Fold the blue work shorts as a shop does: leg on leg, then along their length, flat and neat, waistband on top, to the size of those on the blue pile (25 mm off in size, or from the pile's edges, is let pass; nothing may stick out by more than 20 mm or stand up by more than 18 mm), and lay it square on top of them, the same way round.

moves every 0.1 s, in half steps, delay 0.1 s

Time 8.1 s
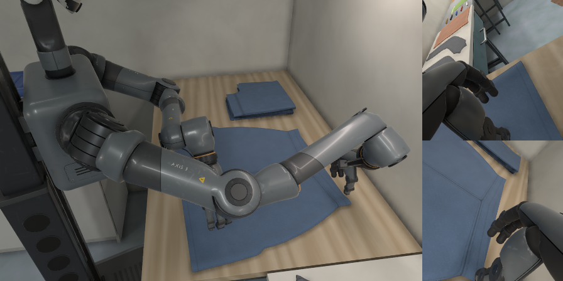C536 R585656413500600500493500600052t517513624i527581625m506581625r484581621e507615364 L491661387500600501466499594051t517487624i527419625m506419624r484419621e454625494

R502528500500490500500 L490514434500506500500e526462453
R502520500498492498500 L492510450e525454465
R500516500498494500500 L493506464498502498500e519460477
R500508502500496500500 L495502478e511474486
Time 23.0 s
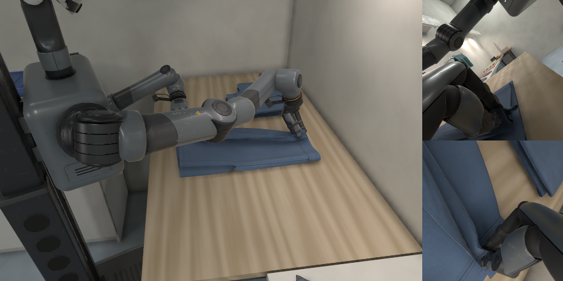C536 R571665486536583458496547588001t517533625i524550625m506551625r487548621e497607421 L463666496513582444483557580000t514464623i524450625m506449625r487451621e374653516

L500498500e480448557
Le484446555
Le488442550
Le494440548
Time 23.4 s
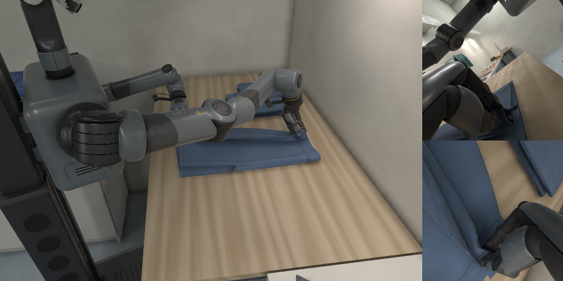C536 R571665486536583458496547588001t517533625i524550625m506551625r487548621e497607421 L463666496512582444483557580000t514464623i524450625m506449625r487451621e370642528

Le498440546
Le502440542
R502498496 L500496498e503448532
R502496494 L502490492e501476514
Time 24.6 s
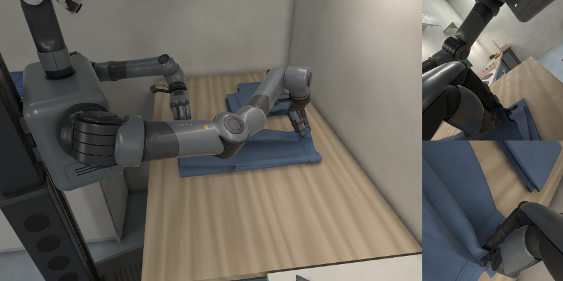C536 R572658479530589465495538592001t517533625i524550625m506551625r487548621e504610408 L466651482512585448481553583000t514464623i524450625m506449625r487452621e372623542

R505480474510502506500 L506452452504500500500
R505480472508502506500 L506454450504500502500e526482513
R505480474508502506500 L508456450504500502500
R505482474508500506500 L508456450504498500500
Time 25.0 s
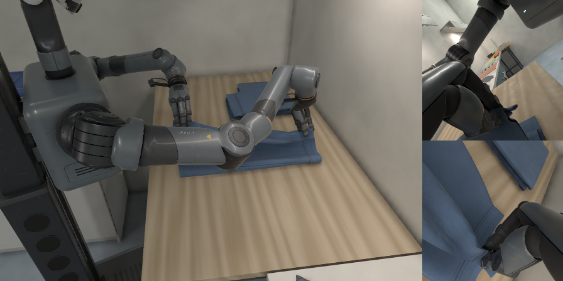C536 R573654474526592471496531595001t517533625i524550625m506551625r487548621e506612400 L467640471510587452481550585000t514464623i524450625m506449625r487452621e377620544

R505482472508498508500 L508456448504498500500
R505484470508500508500m500490495 L508456446504498500500
R505486476506500506500 L508462452502498500500
R505490482504500504500e505494480 L505474466e528480507
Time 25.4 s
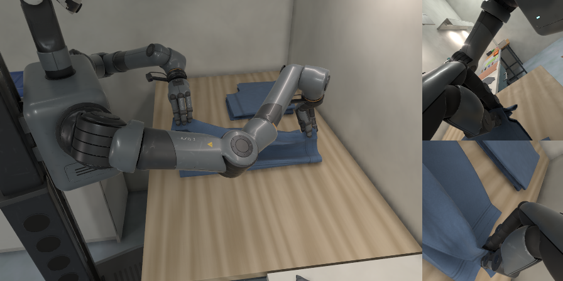C536 R574651468522595477494524597001t517533625i524550625m506551625r487548621e508613393 L469631460511589455480547586000t514464623i524450625m506449625r487452621e386617546

R502494488504500502500 L499482472500502500500e525440517
R502494490 L499486476502502500500e525372527
R502494490502500502500 L503486482502498500500e521344521
R504494488504500502500 L505484486
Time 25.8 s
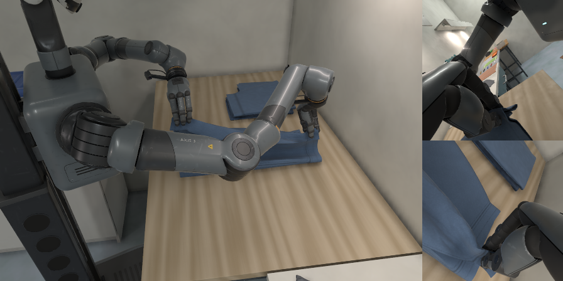C536 R574649465520596480494522597001t516533625i524550625m506551625r487548621e508613390 L470627454510589456480545587000t514464623i524450625m506449625r487452621e393602550

R502494488504498502500 L505480482500496500500e520402495
R502492488504498504500 L505478476e531366485
R503490484504500504500 L509474474502496498500e527384481
R503492480504500504500 L507474468e527418479
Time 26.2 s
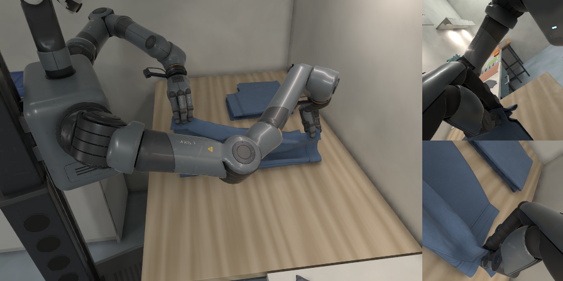C536 R575648462518597483492519598001t517533625i524550625m506551625r487548621e509613387 L471623449510589456479545587000t514464623i524450625m506449625r487452621e398578550

R503490480504500504500 L505474464504498500500e529444481
R503490482504500504500 L505474466e529456481
R503492484504500502500 L503478470502500502500
R504496488504500502500 L503484478
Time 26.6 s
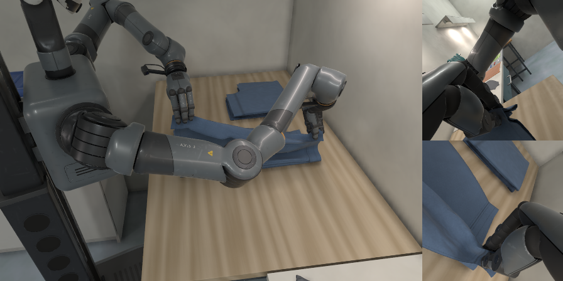C536 R576646458516598486492515599001t516533625i524550625m506551625r487548621e509613384 L472618442511590459477543588000t514464623i524450625m506449625r487452621e404564546

R502498494 L500492488
hold
hold
hold
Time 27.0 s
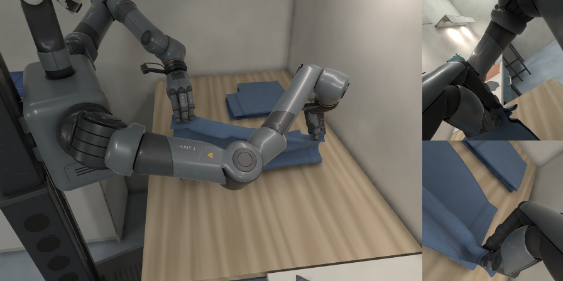C536 R576645457515598487492514599001t517533625i524550625m506551626r487548621e509613383 L472617440510591459477542588000t514464623i524450625m506449625r487452621e406561544

hold
hold
hold
hold
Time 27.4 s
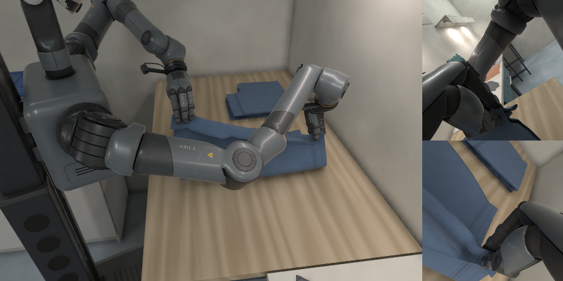C536 R576645457515598487492514599001t517533625i524550625m506551626r487548621e509613383 L472617440510591459477542588000t514464623i524450625m506449625r487452621e406562544

hold
hold
hold
hold
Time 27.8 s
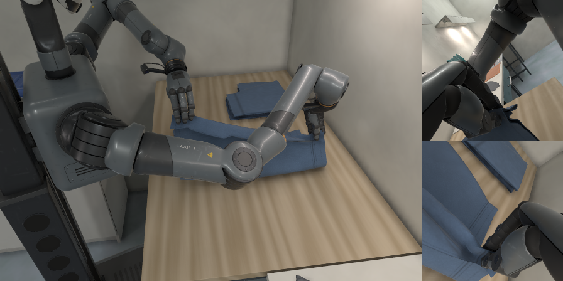C536 R576645457515598487492514599001t517533625i524550625m506551626r487548621e509613383 L472617440510591459477542588000t514464623i524450625m506449625r487452621e406562544

hold
hold
hold
hold
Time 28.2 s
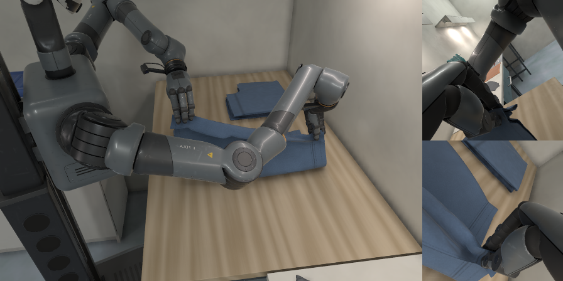C536 R576645457515598487492514599001t517533625i524550625m506551626r487548621e509613383 L472617440510591459477542588000t514464623i524450625m506449625r487452621e406562544

hold
hold
hold
hold
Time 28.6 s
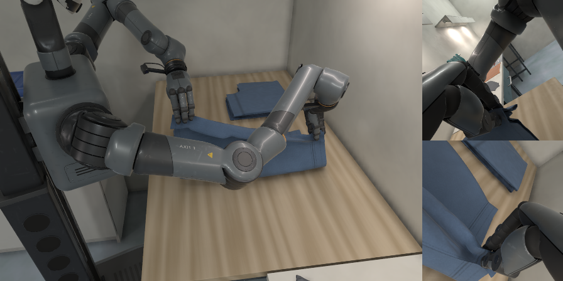C536 R576645457515598487492514599001t517533625i524550625m506551626r487548621e509613383 L472617440510591459477542588000t514464623i524450625m506449625r487452621e406562544

hold
R498500504 L498500506
R496500508498500498500 L497502514
R494500512496500498500 L493508522498500498500e476506507
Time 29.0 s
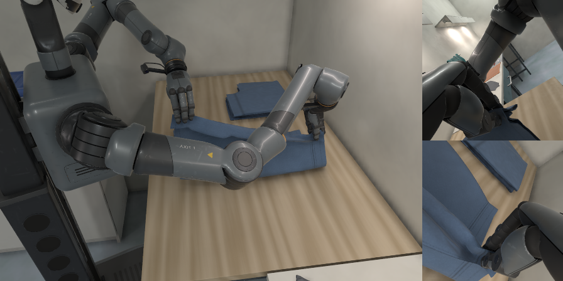C536 R576645458515598487492515599001t517533625i524550625m506551626r487548621e509613383 L472617441511591459477542588000t514464623i524450625m506449625r487452621e405562545

R493500516496498498500 L491514528
R493504518496498496500 L491518534498500500500
R495508520494500494500 L491524536
R495512522494502494500 L493528536498502500500
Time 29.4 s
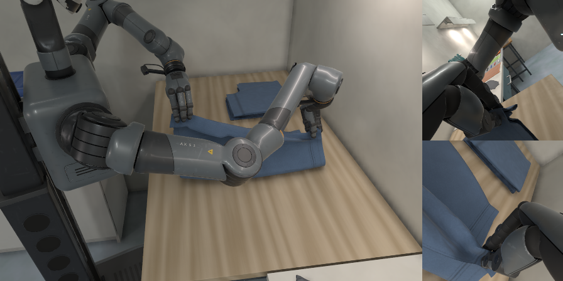C536 R575646461517597484492518598001t517533625i524550625m506551626r487548621e509613385 L470620447511590457477544587000t514464623i524450625m506449625r487452621e400565546

R495514520496502496500 L493530536
R495516518494500496500 L493532534498502500500
R495516518494500494500 L493532534498502500500
R497514518494500494500 L493532534498502500500
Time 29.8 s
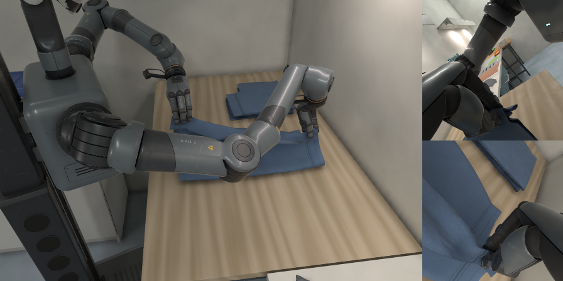C536 R573649466520596479493523597001t517533625i524550625m506551625r487548621e508613389 L469627455511589456479546586000t514464623i524450625m506449625r487452621e395570548

R495514518494500494500 L493534532498502498500
R495514518494500494500 L493534532498500498500
R497514516494500496500 L493532532498500500500e488506500
R497512516496500496500 L495532532498502500500
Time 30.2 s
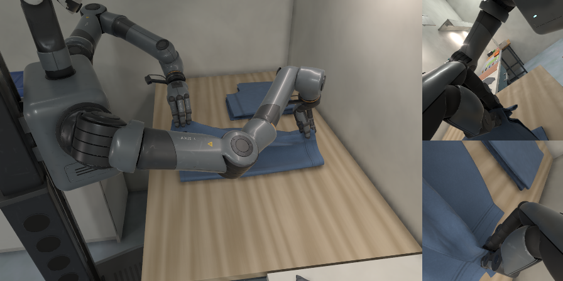C536 R573653469524593474495528596001t517533625i524550625m506551625r487548621e508613393 L468635462511588454480548586000t514464623i524450625m506449625r487452621e391574549

R497514516496498496500 L495532532498502500500
R499512514496498496500 L495530528498500500500
R498510512496500496500 L497526524498500500500e492520502
R498508508 L497520516e494518502
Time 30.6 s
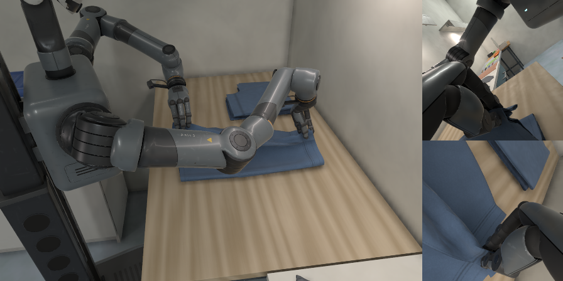C536 R572656473527592471495531595001t517533625i524550625m506551625r487548621e507613397 L467642469511587452481550585000t514464623i524450625m506449625r487452621e389576550

R498504504498500498500 L496512512
R500502502 L498506506
hold
hold
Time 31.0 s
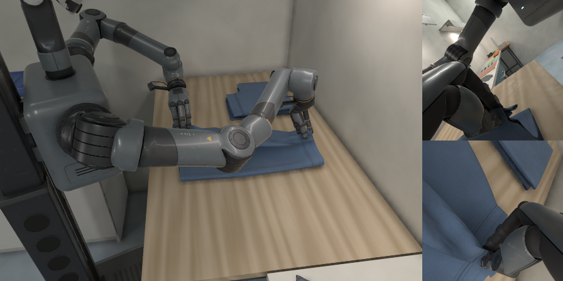C536 R572657474528591470496533594001t517533625i524550625m506551625r487548621e507613399 L466644471511587451481550585000t514464623i524450625m506449625r487452621e388579550

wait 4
R498502502 L498504504
R498504506498500500500 L498510510498500498500
R498506508496500498500 L497518516e490520502
R496508512 L497524522498500500500e490528502
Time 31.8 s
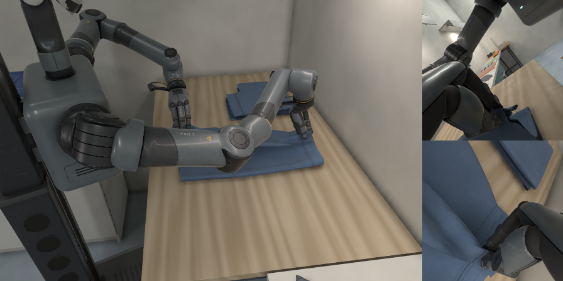C536 R572657474528591469496534594001t517533625i524550625m506551625r487548621e506613400 L466646472511586451481550584000t514464623i524450625m506449625r487452621e387581550

R497512514496498496500 L495530528498500500500e486528503
R497514516494498496500 L495532532496500500500e488528500
R497514518494498496500e493496524 L493534534496500500500e488526500
R495516518494498496500 L493534534496500498500e486530501
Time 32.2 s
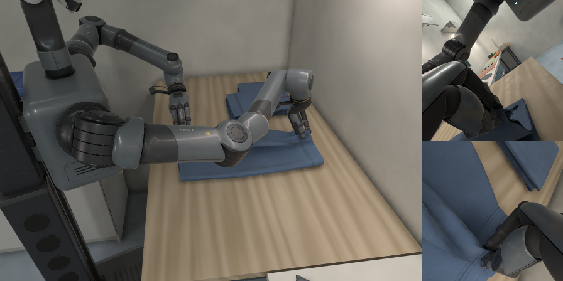C536 R572659477530589466496536593001t517533625i524550625m506551625r487548621e505613403 L465652478511585449481552583000t514464623i524450625m506449625r487452621e385586551

R497510518494498494500 L493534534e488526500
R495516516494498496500 L493534534498500500500e490526498
R497514518494498496500 L493532536496500500500e488526500
R497514518494498496500 L493530536e486528499
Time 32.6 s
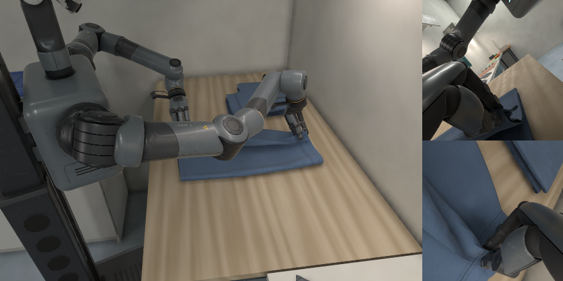C536 R571663481533587463496541591001t517533625i524550625m506551625r487548621e503611409 L464659485512584447482554582000t514464623i524450625m506449625r487452621e382592550

R497510518494498496500 L493526532498500500500e488530496
R497508514494498496500t504533486 L495520528498500500500e490526496
R496506510496500496500 L495516520e494522496
R500504506496500498500 L497510514498500500500
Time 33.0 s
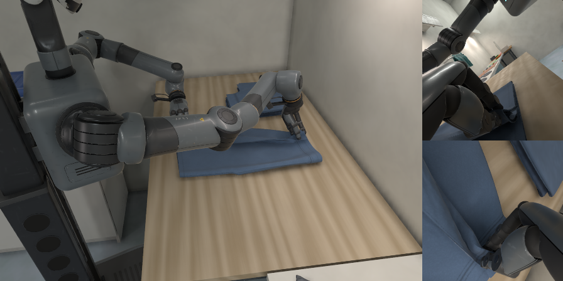C536 R570666485536584458496546589001t517533625i524550625m506551625r487548621e499609417 L463665493512582445482557580000t514464623i524450625m506449625r487452621e379599550

L498504508
hold
L498500500
R500500498
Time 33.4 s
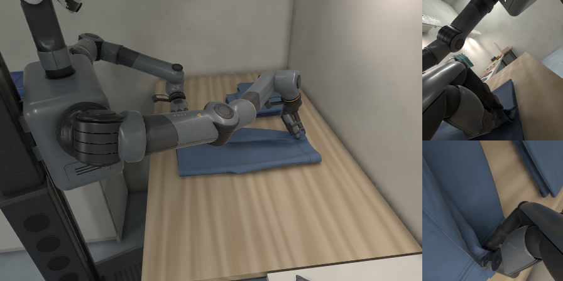C536 R570666486536583457496547588001t517533625i524550625m506551625r487548621e499608419 L462666495512582444482557580000t514464623i524450625m506449625r487452621e379600550

hold
R500500500
hold
hold
hold
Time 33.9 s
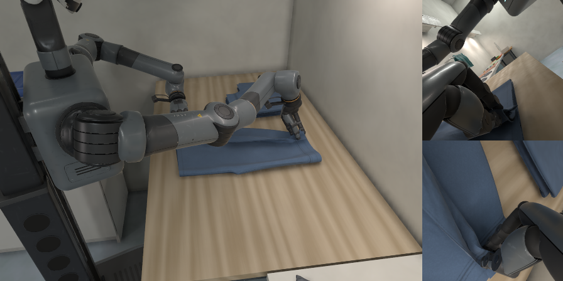C536 R570666486536583457496547588001t517533625i524550625m506551625r487548621e499609419 L462666494512582444482557580000t514464623i524450625m506449625r487452621e379600550

R500500504504500500500 L500498500502500500500
R500500506508500500500 L500498502504500500500e494504498
R498498506510498500500 L500498502506500500500e494504498
R498498506508498500500 L500498500504500502500e494500500
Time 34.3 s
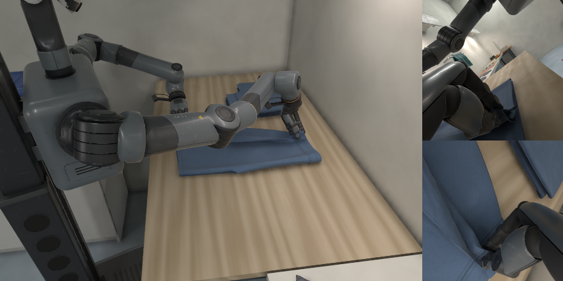C536 R570666487536585462496543590001t517533625i524550625m506551625r487548621e500610416 L462666495512583446482555581000t514464623i524450625m506449625r487452621e378600549

R500500504504500500500 L500498502e496500500
Le498500500
hold
hold
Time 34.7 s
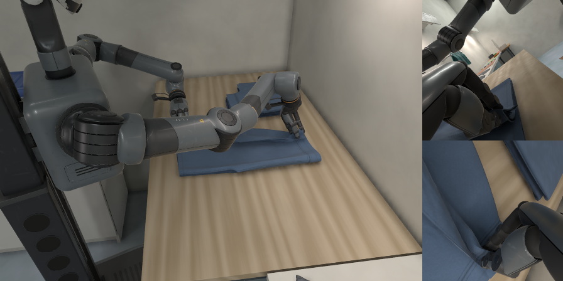C536 R570666488536586463496541591001t517533625i524550625m506551625r487548621e500611416 L462666495512584447482555582000t514464623i524450625m506449625r487452621e378601549

hold
R500500498502500502500t504533487m500491495 L500500498502500500500t506473489m500509495
R500500498504500502500t502521492i500496498m500501498r499509502 L500500498504500500500t505485494i500506497m500499498r499492501
R500498498506500500500t500495499i501516501m500516500r498524503 L500498498508498502500t503508500i502484502m500483501r498477502
R500498500506500500500t500479499i503528500m500527501r497533501 L500498498510498504500t503525501i503473501m500474500r497467501
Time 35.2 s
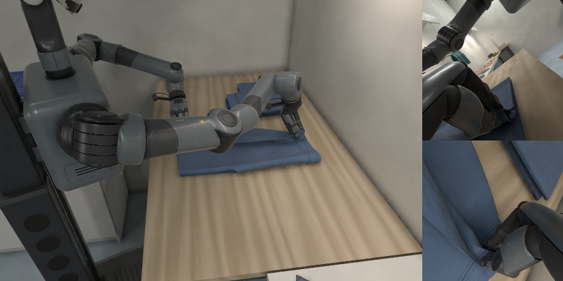C536 R570666487536586464496540592002t517533624i524551625m506552625r487550621e500611415 L462666495512585448482553583000t514464623i524449625m506448625r487450621e378600549

R500500498508500502500t500473500i502526500m500528500r498522499 L500498498512500504500t502529501i503470499r498478499
R500500500510500504500i502517499m500517499r499510498 L502500498514500501500t500519500i502481498m500487499
R500498498510500504500t500492500i501508499m500507499r499506499 L502500498514500501500i501491499m500491499r499495499
R500498498510500502500t500499500 L500498498514500503500
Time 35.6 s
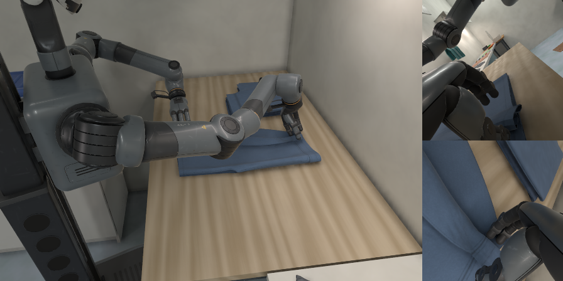C536 R570666488535589470495534594053t517511624i527580626m506582625r485580622e502613411 L463666495510589456480545587051t517489624i527419625m506422625r485420622e378597550

R500500498510500502500 L500498498514500503500
R500498498510502502500 L502498496514500503500
R500498498510502502500 L500500496514500503500t500499500
R500498498510500502500 L500500496514500503500
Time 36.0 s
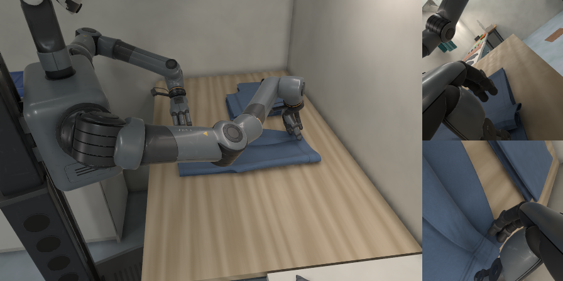C536 R570666487534591477496526596057t517510624i527583625m506583625r484584621e503616406 L463666495508594466480535591058t517491623i527416625m506416624r484417621e379595550

R500500498510500502500 L500498496514500503500
R500500498510500502500 L500498498514500503500
R500498498508500502500 L502500498512500502500
R500500498508500502500 L502500498510500502500
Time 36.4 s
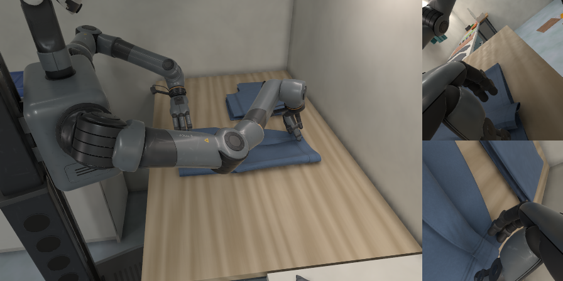C536 R570666487533593484496519598057t517510624i527583625m506583625r484584621e503618402 L463666494505597476479524595057t517490623i527416625m506416624r484417621e379593550

R500500500506500502500 L500498498508500502500
R500500500504500502500 L500500498506500502500
R500500500502500500500
L500500500
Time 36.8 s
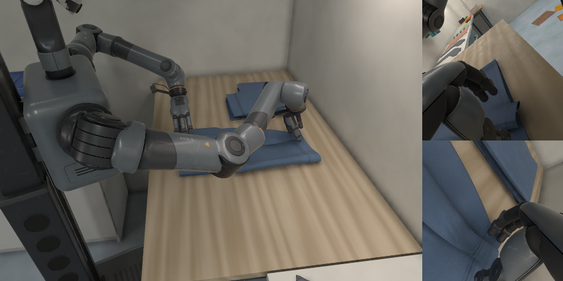C536 R570666487531594488495514599057t517510624i527583625m506583625r484584621e503619401 L463666494504598483479518596057t517490623i527416625m506416624r484417621e380592550

hold
hold
R496496498502500502500t500495500i501505500m500506500r500505500 L502496498504498500500t500506500i501495500m500495500r499494500
R490494494506500502500t500492500i501508500m500508500r499508500 L506494494506498502500t500508500i501492500m500492500r499492500
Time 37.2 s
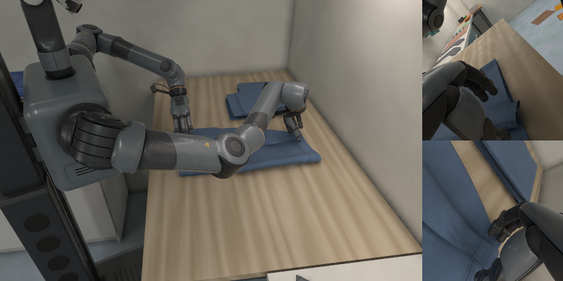C536 R570666487532594488495514599057t517510624i527584625m506584625r484584621e503620400 L463666494504599483478517596057t517490623i527416625m506416624r484417621e380592550

R486492493512502504500 L510492490510498504500
R484490491516502505500 L513490486514496503500
R478490489520502505500 L517490483518494503500
R474488487522504507500 L519490481520492505500
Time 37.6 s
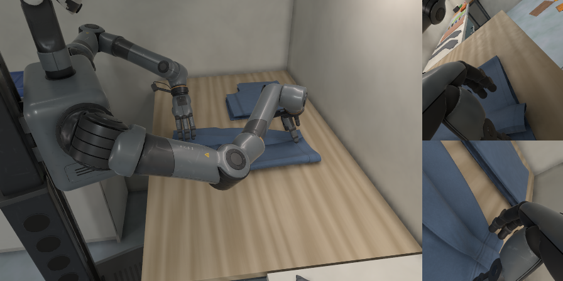C536 R565663486528596500496501600072t517502624i528591625m506591625r483592621e503625391 L466664492501600494475506597072t517498623i528409625m506409624r483409621e384592551

R470492487524504509500 L521492481522492507500
R470496489526504507500 L521496481522492507500
R470504489522502507500 L519504485520492505500
R472508491518502507500 L517510485516494503500
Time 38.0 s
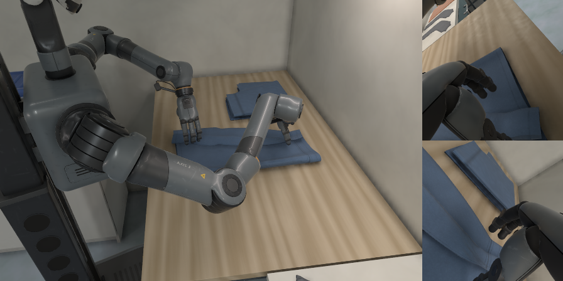C536 R559662484524596515499485599072t517502624i528591625m506591625r483592621e500632383 L470663489496600509470490595073t517498623i528409625m506408624r483409621e390594551

R472512493516502507500 L515516485514496503500e540514497
R474516497516502507500 L516518489514496503500
R482514505514500505500 L514512501512496504500
R491508516510500504500 L510508514508496504500
